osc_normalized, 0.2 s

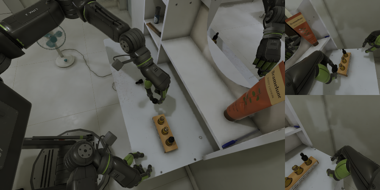R 468 -118 56, 65 29 -70, 41 -91 0, 17, tips 15 24 124, 15 69 125, 6 43 74, -10 40 66, -22 39 60. L 543 77 134, 1 -26 -96, -72 67 -19, 8, tips 15 -30 124, 16 -62 125, 7 -45 63, -10 -43 56, -22 -42 51. Base. Camera 428 -161 594, 13 50 -86, 98 -19 4

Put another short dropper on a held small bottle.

[0.000, 0.000, 0.000, 0.000, 0.000, 0.000, 0.64, 0.000, 0.000, 0.000, 0.000, 0.000, 0.000, 0.000, 0.000, 0.000, 0.000, 0.000, 0.000, 0.000, 0.000, 0.000, 0.060, -0.181, 0.019, -0.184, 0.252, 0.156, 1.00, 0.000, 0.000, 0.000, 0.000, 0.000, 0.000, 0.000, 0.000, 0.000, 0.000, 0.000, 0.000, 0.000, 0.000, 0.000, 0.000, 0.000, 0.000]
